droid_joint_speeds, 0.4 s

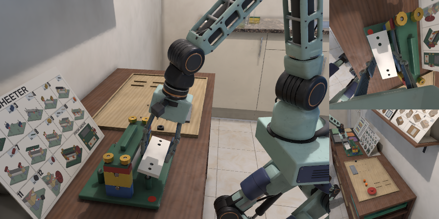R joints -26 11 -10 121 -11 36 132, 468 90 104, 25 -8 -96, 92 -28 27, 57. Torso joints 240. Base. Camera 503 747 548, -8 -90 -44, -100 9 -1

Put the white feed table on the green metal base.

[0.06, 0.06, -0.02, 0.05, 0.02, -0.12, -0.08, 0.68, 0.000, 0.000, 0.000, 0.000]
